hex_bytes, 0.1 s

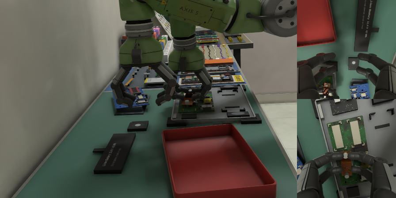R 89 300 974, 5 98 19, 96 0 -30, 7, tips 19 -13 127, 18 10 127, -18 16 129, -18 -17 129. L -27 246 784, 0 100 0, -99 0 12, 48, tips 18 32 132, 18 -32 131, -18 -32 131, -18 32 131. Base. Camera 324, -2 29 96, 100 8 0

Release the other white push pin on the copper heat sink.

8018077F77FF7FF7E3FFF8008008008008008008008008008008008008008008008008008009E1800800800800800800800800800800800800800800800
